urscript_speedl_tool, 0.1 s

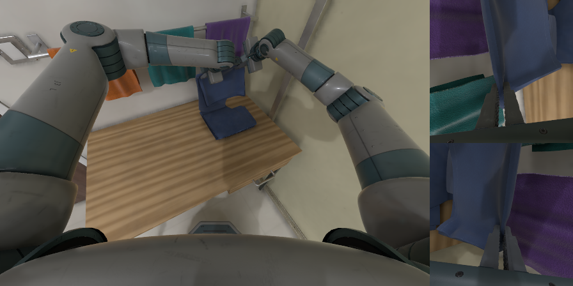R 118 382 769, -34 64 69, -28 -77 58, 8. L -60 382 681, -34 64 69, 28 77 -57, 9. Base. Head 0 54. Camera 1483, 0 82 58, 100 0 0

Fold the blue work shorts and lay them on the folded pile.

speedl(in_tool([-0.050, 0.038, 0.078, 0.00, 0.00, 0.00]), a=5) # right
rq_move(245) # right
speedl(in_tool([0.049, -0.037, 0.082, 0.00, 0.00, 0.00]), a=5) # left
rq_move(244) # left
set_base([0.000, 0.000, 0.00])
set_head([0.00, 0.00])
